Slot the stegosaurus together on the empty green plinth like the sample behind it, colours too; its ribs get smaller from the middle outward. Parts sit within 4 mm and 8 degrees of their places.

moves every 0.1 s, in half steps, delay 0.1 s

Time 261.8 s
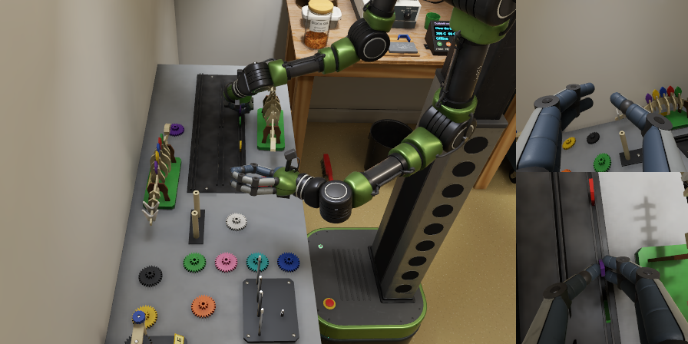C546 R498764576508588547600492499002t500490646i512509647m488509647e592689567 L497707442401488502498534594022t500520645i512481647m488481647e623688470

R501486502t500518490i500488494m500488494
R503478500t500519490i500486493m500487494
R503478500m500487494
hold
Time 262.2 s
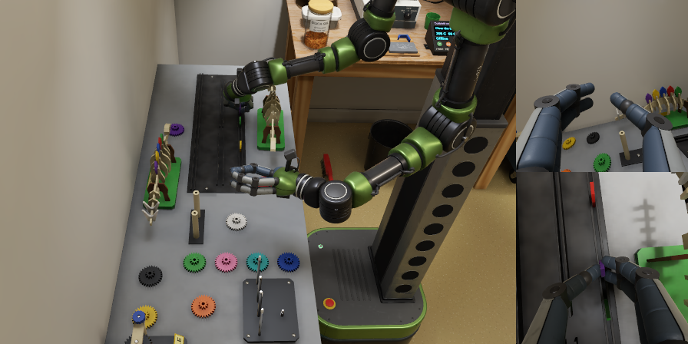C546 R498762576507588547600492499000t500492644i512508646m488509646e593689568 L497707442401488502498534594022t500520645i512481647m488481647e623688470

hold
hold
hold
R506474501
R512448499
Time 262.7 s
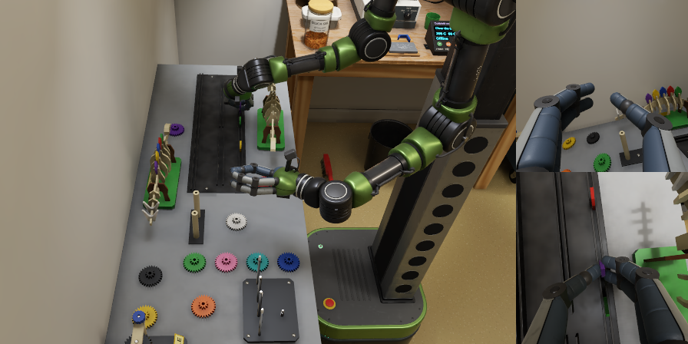C546 R498761576508588547600492499000t500492644i512508646m488509646e593689568 L497707442401488502498534594022t500520645i512481647m488481647e623688470

R528418497500502500500
R543402494498504501500
R559392493
R569392493498506501500
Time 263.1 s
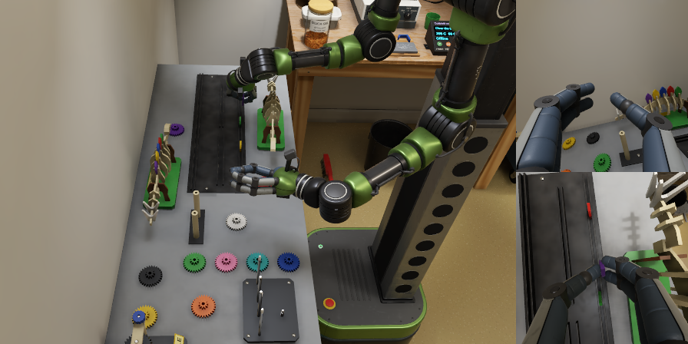C546 R502748575507588547600493498000t500492644i512508646m488509646e600690569 L497707442401488502498534594022t500520645i512481647m488481647e623688470

R577400491499508498500
R583412490499508498500
R585438488499508498500
R581466489499508498500
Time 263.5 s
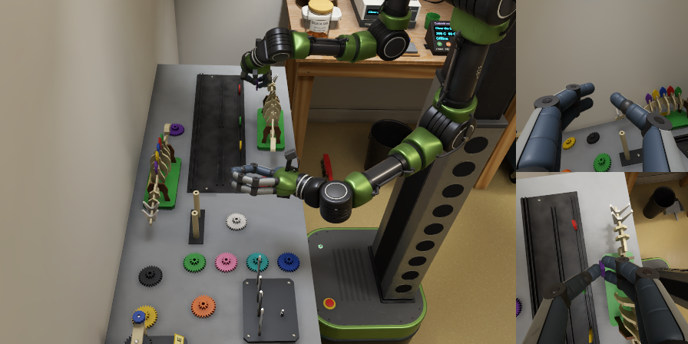C546 R515732573509589545600493494000t500492644i512508646m488509646e611689572 L497707442401488502498534594022t500520645i512481647m488481647e623688470

R561500493
R538522498t500517492i500486493m500486494
R517524500
hold
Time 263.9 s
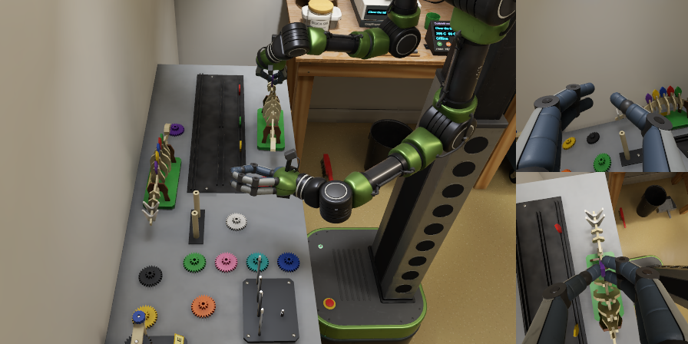C546 R524731572511589545599492491000t500492645i512508646m488509646e617689575 L497707442401488502498534594022t500520645i512481647m488481647e623688470

hold
hold
hold
R502502499
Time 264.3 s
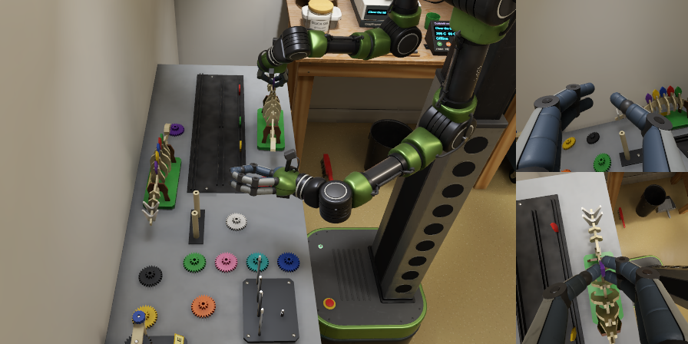C546 R524732572511589545599492491000t500492645i512508646m488509646e617689575 L497707442401488502498534594022t500520645i512481647m488481647e623688470

R503506498497500500500
R502508496
R502510499
R502510499
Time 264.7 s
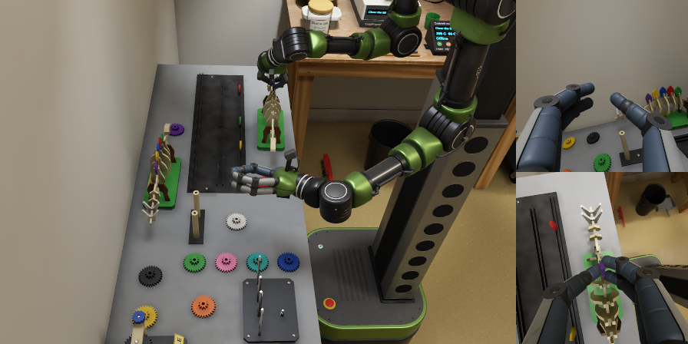C546 R524734572511589544599492491000t500492645i512508646m488509646e617689575 L497707442401488502498534594022t500520645i512481647m488481647e623688470

R503508500
R503508500
R503508500
R503510500
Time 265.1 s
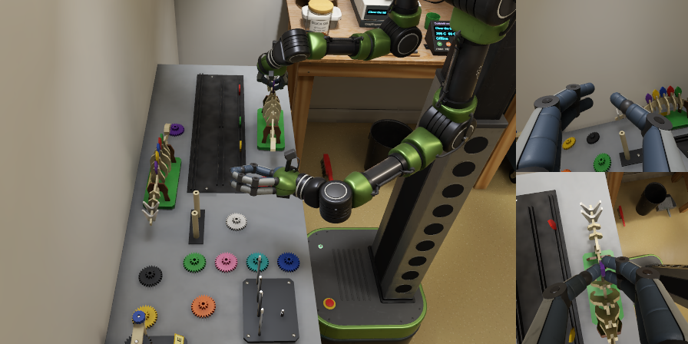C546 R524735572511589544599492491000t500492645i512508646m488509646e617689575 L497707442401488502498534594022t500520645i512481647m488481647e623688470

R503510500
R503512500
R503512500
R502514499502500499500
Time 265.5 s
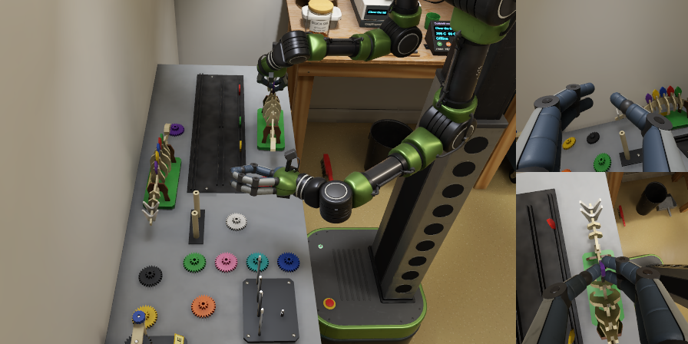C546 R524737572511589544599492491000t500492645i512508646m488509646e617689575 L497707442401488502498534594022t500520645i512481647m488481647e623688470

R500512500504500499500
R499512498506498498500
R500512500
hold
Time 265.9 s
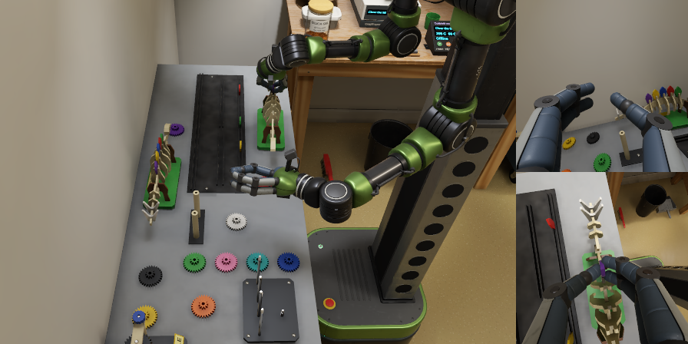C546 R524738571512588546599491492000t500492645i512508646m488509646e616689575 L497707442401488502498534594022t500520645i512481647m488481647e623688470

hold
hold
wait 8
R503502500t500511495i500490496m500490496
R503500500t500503499i500497499m500497499
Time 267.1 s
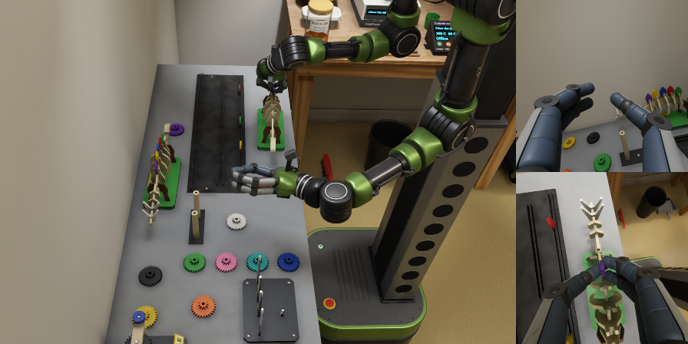C546 R524738571511588546599491492000t500492645i512508646m488509646e616689574 L497707442401488502498534594022t500520645i512481647m488481647e623688470

Rt500499500i500501500m500501500
R501498502t500498500i500502500m500502500
R503492500t500497500i500503500m500503500
R503484500t500496500i500504500m500504500
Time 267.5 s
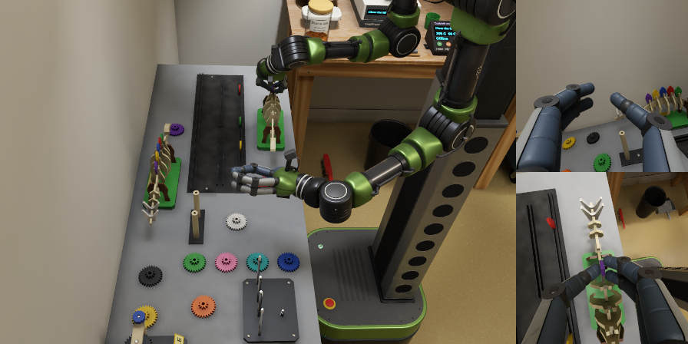C546 R524738571512588546599491492004t500489645i512511646m488511646e616689574 L497707442401488502498534594022t500520645i512481647m488481647e623688470

R503468500
R503458500t500497500
R503456500t500497500i500502500
R503464500
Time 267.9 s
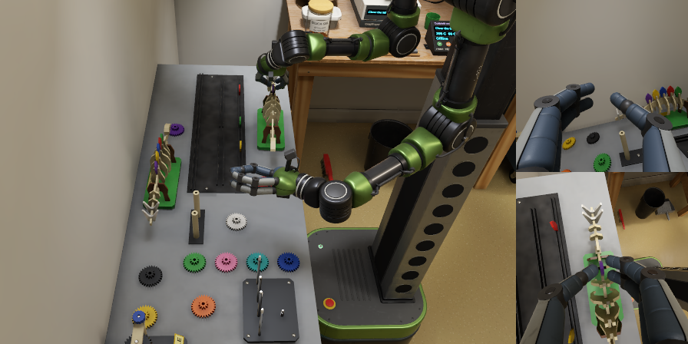C546 R524731571512588546599491492012t500485645i512514647m488514647e615689574 L497707442401488502498534594022t500520645i512481647m488481647e623688470

hold
hold
hold
hold
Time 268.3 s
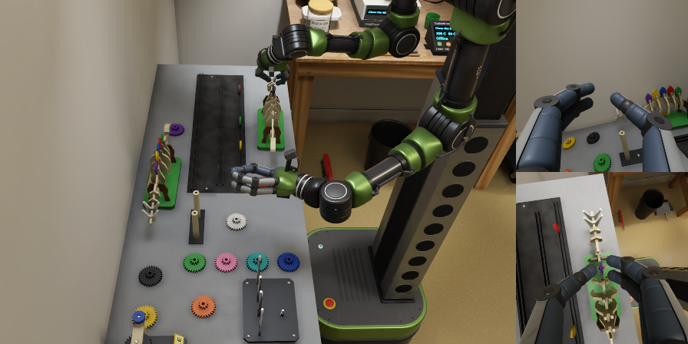C546 R524730571512588546599491492013t500484645i512515647m488514647e615689574 L497707442401488502498534594022t500520645i512481647m488481647e623688470

R491486484t500495500i500505500m500505500
R480478465500498500500t500491500i500509500m500510500
R462482436500496503500m500509500
R448498414
R438516399501494502500
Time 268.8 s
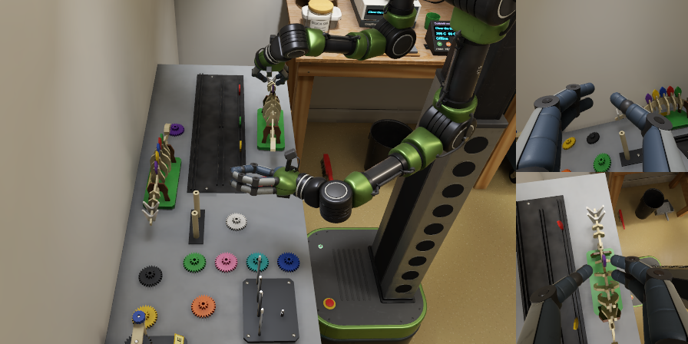C546 R520727565511588546599492493029t500476645i512522647m488523647e608690572 L497707442401488502498534594022t500520645i512481647m488481647e623688470

R435530394500494500500
R439550401500494500500
R445570409498494501500
R452582419
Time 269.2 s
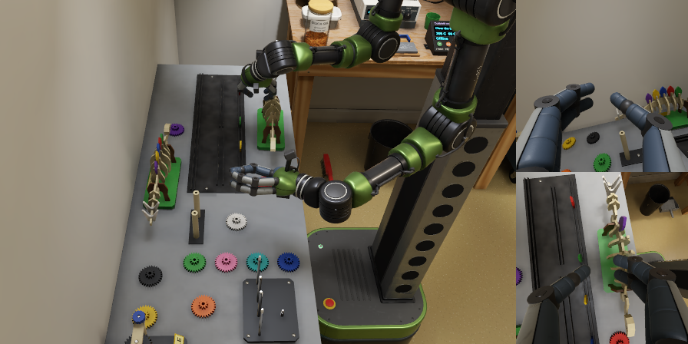C546 R509733548509588547600492496031t500475645i512524647m488524647e594689564 L497707442401488502498534594022t500520645i512481647m488481647e623688470

R455586424498496501500
R461580432498496501500
R467572443498496501500
R475562459
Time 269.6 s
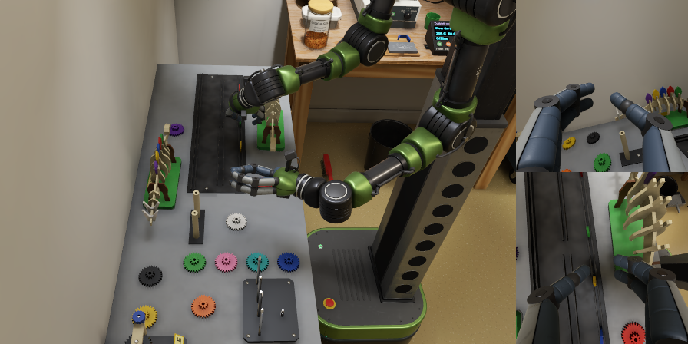C546 R501749534508587548600492498031t500475645i512524647m488524647e584686556 L497707442401488502498534594022t500520645i512481647m488481647e623688470

R485552476
R495534489
hold
hold
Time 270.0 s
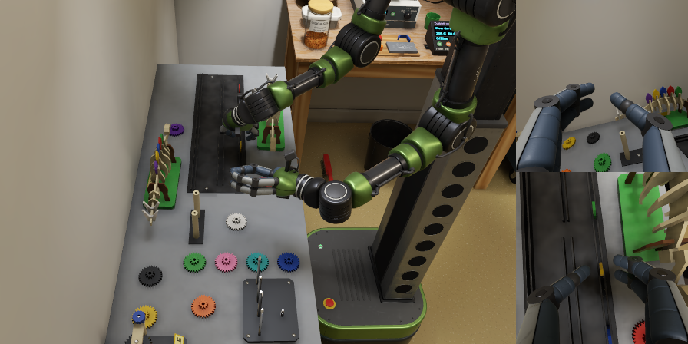C546 R499756531508588548600492499031t500475645i512524647m488524647e581685553 L497707442401488502498534594022t500520645i512481647m488481647e623688470

hold
hold
R503510500t500504500i500495500m500495500
R503522500
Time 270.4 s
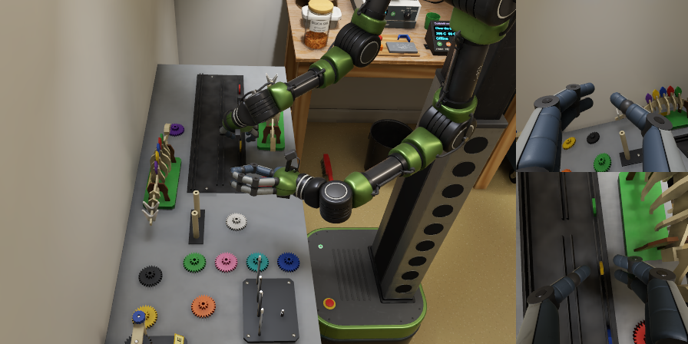C546 R499756531507588547600492499031t500475645i512524647m488524647e581685553 L497707442401488502498534594022t500520645i512481647m488481647e623688470

R503534500t500504500i500495500m500495500
R503540500498498501500t500504500i500495500m500495500
R503536500t500504500i500495500m500495500
R503528500t500504500i500495500m500495500
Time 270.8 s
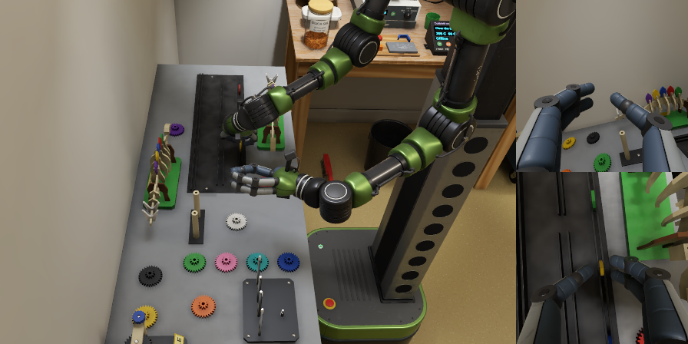C546 R499762531507588547600492500018t500481645i512517647m488517647e579685552 L497707442401488502498534594022t500520645i512481647m488481647e623688470

R501516502t500504500i500495500m500495500
Rt500504500i500495500m500495500
Rt500504500i500495500m500495500
Rt500504500i500495500m500495500
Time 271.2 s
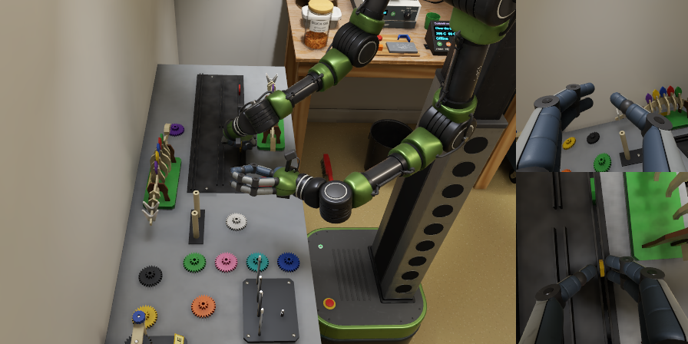C546 R499764531507588547600492500009t500485645i512512647m488512647e579684552 L497707442401488502498534594022t500520645i512481647m488481647e623688470

Rt500504501i500495500m500495500
R503498500t500504501i500495500m500495500
R503494500t500500501i500498500m500497500
R503490500t500506496i500495497m500494497
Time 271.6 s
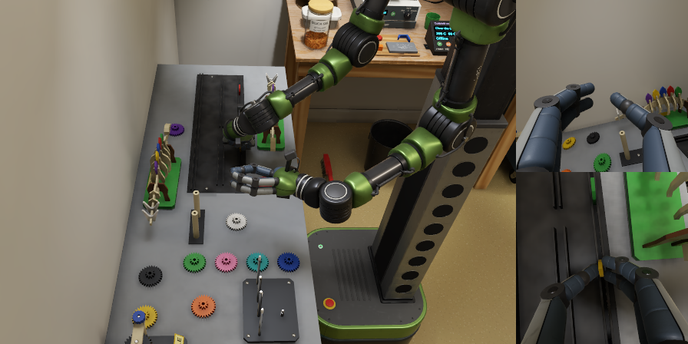C546 R499764531507588547600493500002t500488646i512508647m488508647e579684552 L497707442401488502498534594022t500520645i512481647m488481647e623688470

R501484502t500514492i500489494m500490494
R501478502t500519490i500486493m500486493
R501480502t500517491
hold
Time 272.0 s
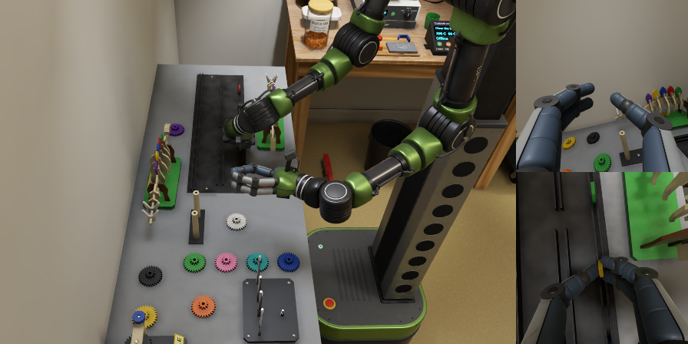C546 R499761531507588547600493500000t500490644i512507646m488507646e580685553 L497707442401488502498534594022t500520645i512481647m488481647e623688470

hold
hold
hold
R506472505
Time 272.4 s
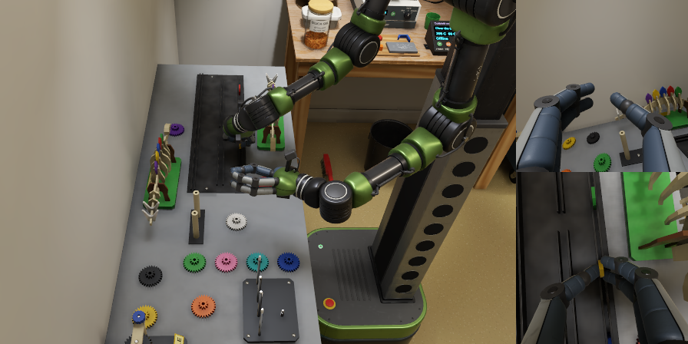C546 R499761531507588547600492500000t500490644i512507646m488507646e580685553 L497707442401488502498534594022t500520645i512481647m488481647e623688470

R512444513501502502500
R527418535
R542406556500504500500
R556400571500504500500
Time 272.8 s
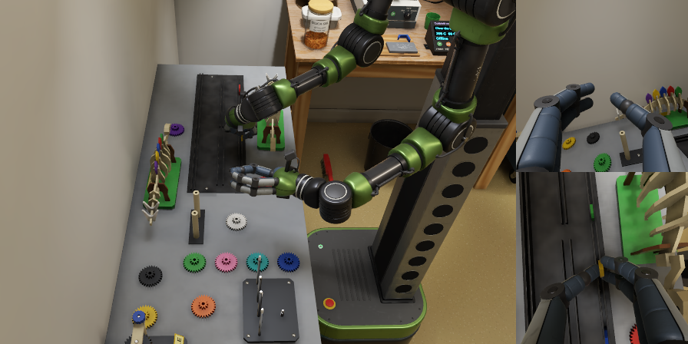C546 R503748536507588547600493499000t500490644i512507646m488507646e586687558 L497707442401488502498534594022t500520645i512481647m488481647e623688470

R560396577500506500500
R562394581500506500500
R564396582500506500500
R566408586502506499500
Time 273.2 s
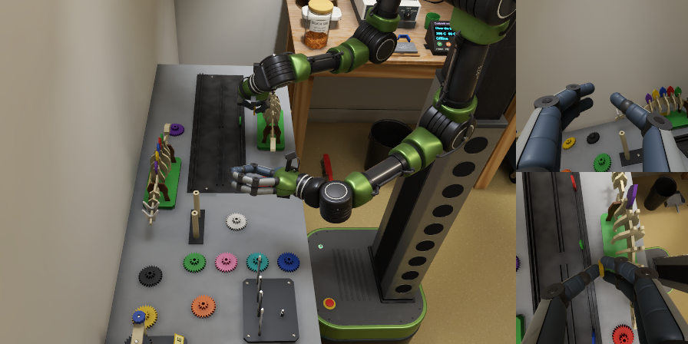C546 R512733548507589546600494496000t500490644i512507646m488507646e599689567 L497707442401488502498534594022t500520645i512481647m488481647e623688470

R568428589502506499500
R566462586502506499500
R558496574
R540526550502504499500
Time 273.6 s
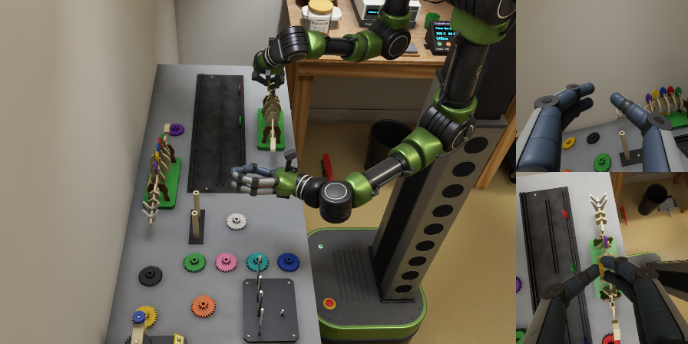C546 R522724561509589545600494493000t500490644i512507646m488507646e610689573 L497707442401488502498534594022t500520645i512481647m488481647e623688470

R521542527
R507534510
R501520502
hold
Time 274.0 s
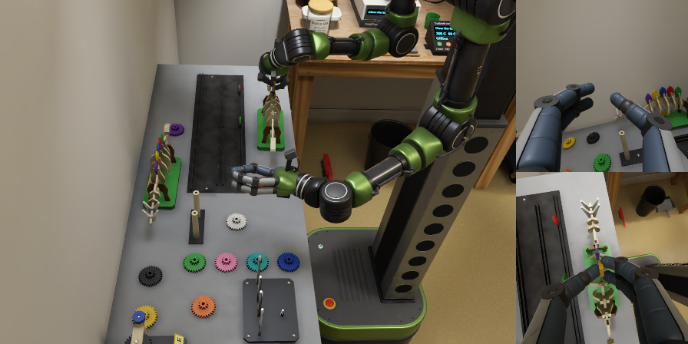C546 R525730565510588546599493492000t500490644i512507646m488507646e614689575 L497707442401488502498534594022t500520645i512481647m488481647e623688470

hold
hold
R504502499
R504504499
R504508499
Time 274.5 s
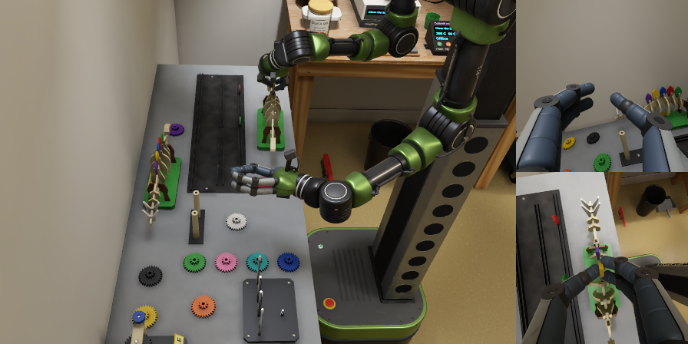C546 R525730565510588546599493492000t500490644i512507646m488507646e614689575 L497707442401488502498534594022t500520645i512481647m488481647e623688470

R503508500
R503508500
R503508500
R503508500498500501500
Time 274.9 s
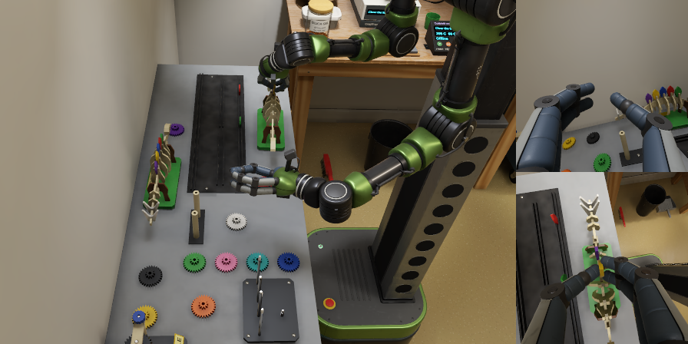C546 R525732565510588546599493492000t500490644i512507646m488507646e614689575 L497707442401488502498534594022t500520645i512481647m488481647e623688470

R503508500
R503510500
R501510502
R501510502t500515493i500486493m500486493
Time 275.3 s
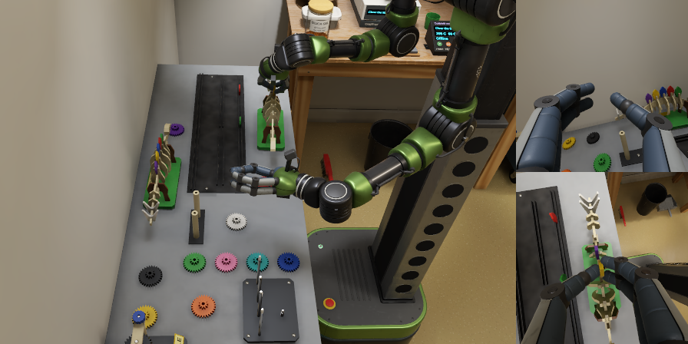C546 R525733564510589545599493492000t500491644i512507646m488507646e615689575 L497707442401488502498534594022t500520645i512481647m488481647e623688470

R501510502
R501510502502500499500
R500512500500498497500
R500512500
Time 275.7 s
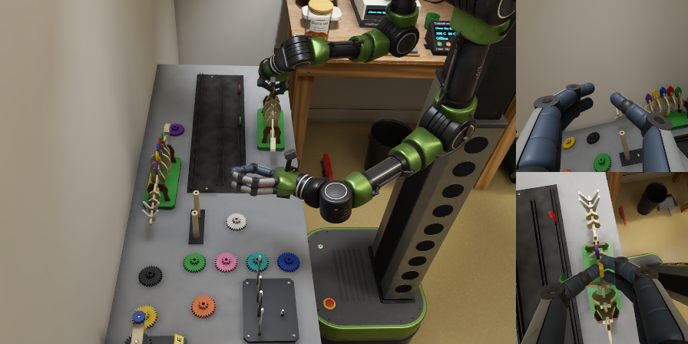C546 R525735565510588546599493492000t500490644i512507646m488507646e614689575 L497707442401488502498534594022t500520645i512481647m488481647e623688470

R500510500499498496500
hold
R501506502
hold
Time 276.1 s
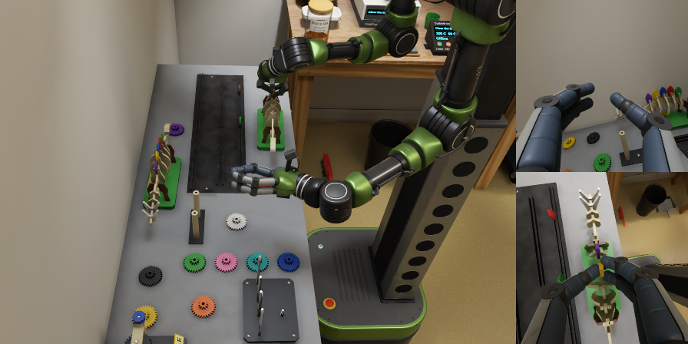C546 R524736564511588546599491493000t500491644i512507646m488507646e613689575 L497707442401488502498534594022t500520645i512481647m488481647e623688470

hold
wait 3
R503502500500500500500t500513494i500487494m500487494
R503500500t500506498i500494498m500494498
R503498500t500499500i500501500m500501500
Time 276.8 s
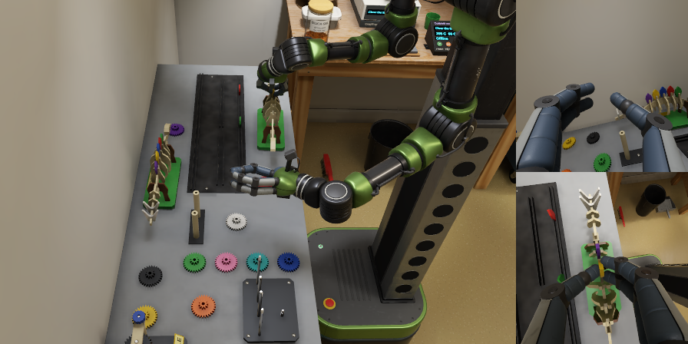C546 R524735564511588546599491493000t500490644i512507646m488507646e614689575 L497707442401488502498534594022t500520645i512481647m488481647e623688470

R503496500498500501500t500498500i500502500m500502500
R503492500t500497500i500503500m500503500
R503482500t500497500i500503500m500503500
R503468500m500503500
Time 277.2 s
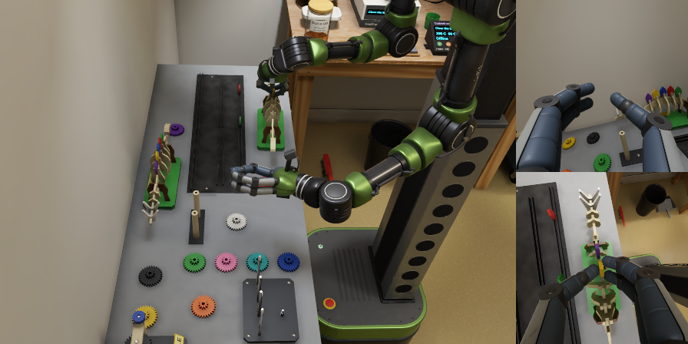C546 R524734564511589545599492493005t500487644i512510646m488510646e614689575 L497707442401488502498534594022t500520645i512481647m488481647e623688470

R503458500i500504500m500504500
R501458502i500504500
R501464502t500499501m500503500
R501478502
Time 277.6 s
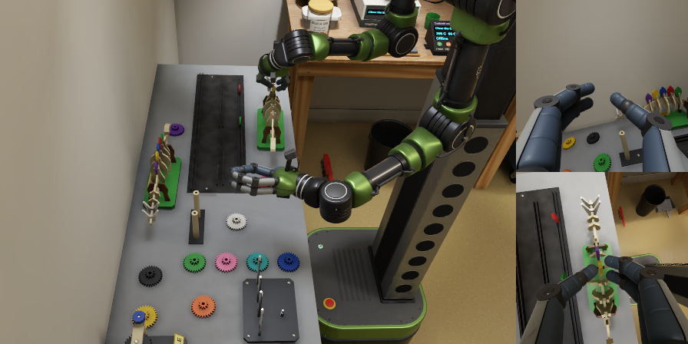C546 R524728564510589545599492493011t500485645i512514646m488514646e613689575 L497707442401488502498534594022t500520645i512481647m488481647e623688470

Rt500499501
R503496500t500499500
hold
hold
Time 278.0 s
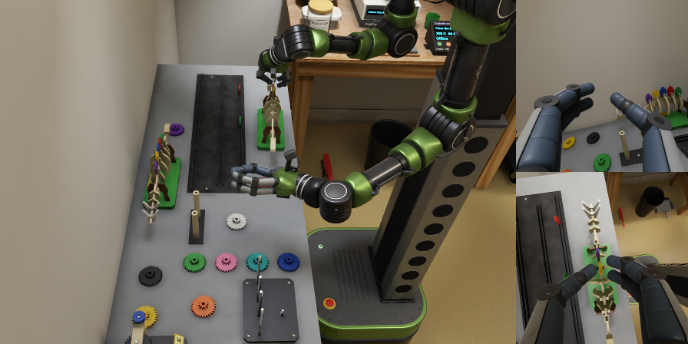C546 R524727565511589545599492493013t500484645i512515647m488515646e613689574 L497707442401488502498534594022t500520645i512481647m488481647e623688470

R495492479t500492500i500509500m500508500
R485490459500498500500t500491500m500509500
R472504427i500508500
R463526403502496499500
R458542385
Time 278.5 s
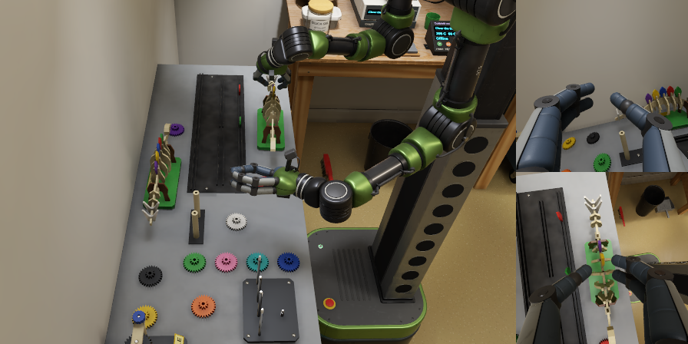C546 R522727557510588546599492494029t500476645i512523647m488523646e606690571 L497707442401488502498534594022t500520645i512481647m488481647e623688470

R456550379501496502500
R455552378
R456554379498496501500
R454554380498496501500
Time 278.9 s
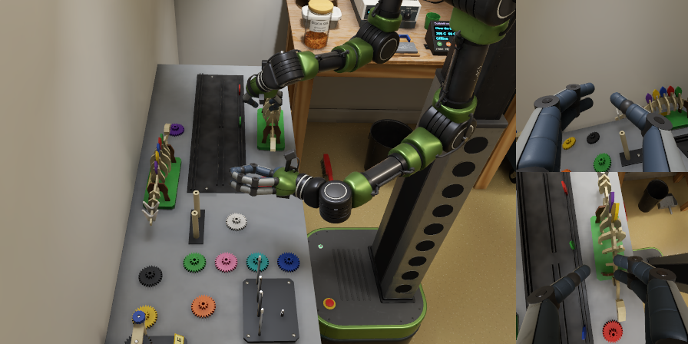C546 R513736535509588547600492496031t500475645i512524647m488524646e593689561 L497707442401488502498534594022t500520645i512481647m488481647e623688470

R456556379
R455556382498496501500
R458554385
R460550396498496501500
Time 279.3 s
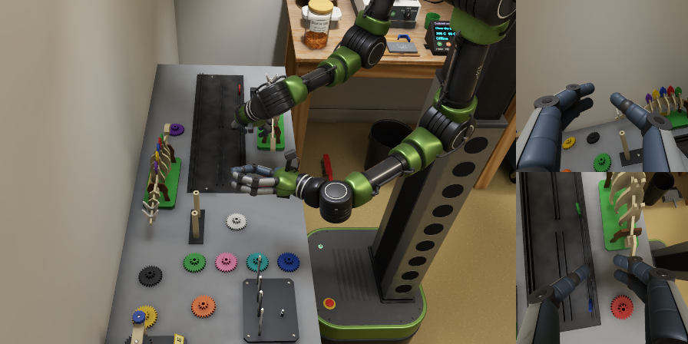C546 R506745517508588547600492498031t500475645i512524647m488524646e580683547 L497707442401488502498534594022t500520645i512481647m488481647e623688470

R468546410
R478544435
R487542460
R494530482
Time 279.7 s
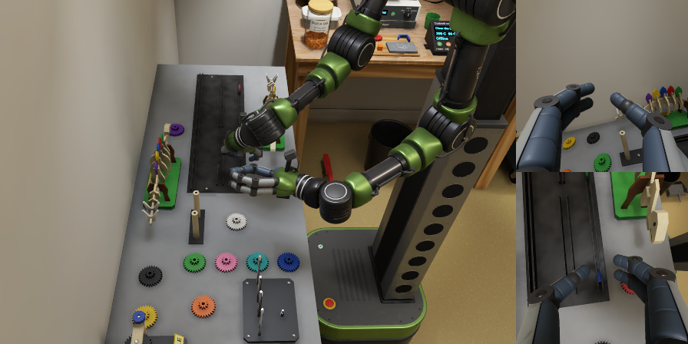C546 R500754502508588548600492499031t500475645i512524647m488524646e570676534 L497707441401488502498534594022t500520645i512481647m488481647e623688470

hold
hold
hold
R502500503
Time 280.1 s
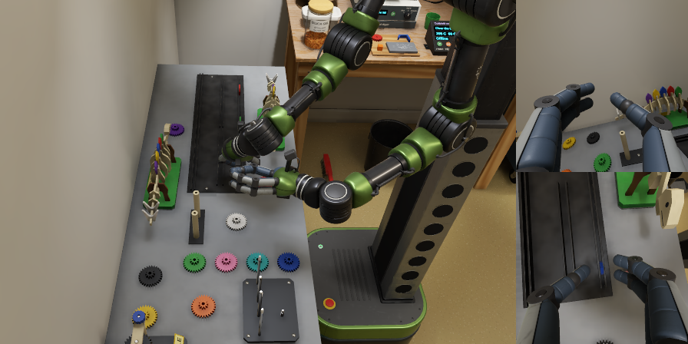C546 R500756501507588547600492499031t500475645i512524647m488524646e569674533 L497707442401488502498534594022t500520645i512481647m488481647e623688470

hold
R501506502t500505500i500495500m500495500
R501516502
R501526502i500495500
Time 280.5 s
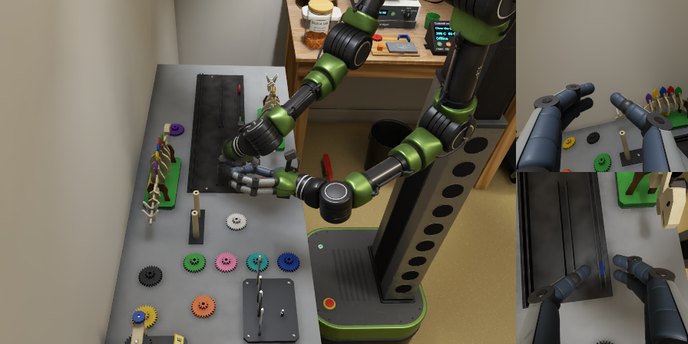C546 R500757501507588547600492499025t500478645i512521647m488521646e569674532 L497707442401488502498534594022t500520645i512481647m488481647e623688470

R503534500t500505500i500495500m500495500
R504536502t500504500i500495500m500495500
R504532502t500504500i500495500m500495500
R503522500t500505500i500495500m500495500
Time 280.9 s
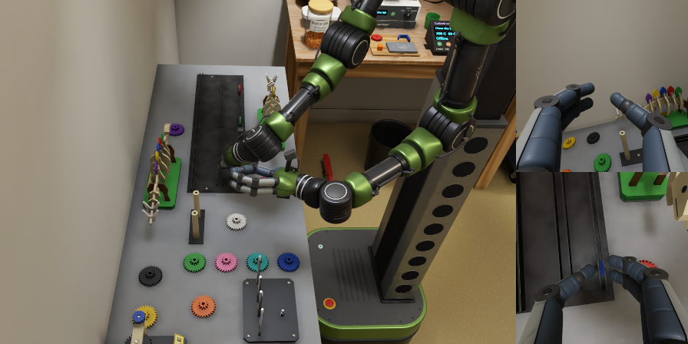C546 R500763501507588547600492499014t500484645i512515647m488515647e566671529 L497707442401488502498534594022t500520645i512481647m488481647e623688470

R501512502i500495500m500495500
Rt500505500i500495500m500495500
Rt500505500i500495500m500495500
Rt500505500i500495500m500495500
